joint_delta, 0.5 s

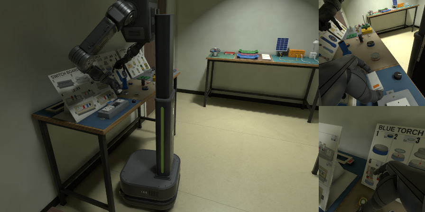R joints -7 77 -55 128 -28 -23 129, 298 -197 170, 1 59 -81, 100 -5 -3, 61, tips 13 -11 103, 13 89 104, 5 37 62, -8 33 56, -18 33 50. L joints 40 39 -96 103 89 -43 -35, 206 40 92, -48 1 -88, 3 100 0, 25, tips 13 -15 104, 13 -68 105, 6 -37 53, -9 -35 47, -18 -35 43. Torso joints 921. Base. Camera -351 1301 567, 19 -90 -40, -98 -21 -1

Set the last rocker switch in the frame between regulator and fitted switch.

R500500500500500500500499t500500500i500500500m500500500r500500500l500500500 L554446465445569334306485t502480495i502520496m500500500r500500500l500500500 B500500500
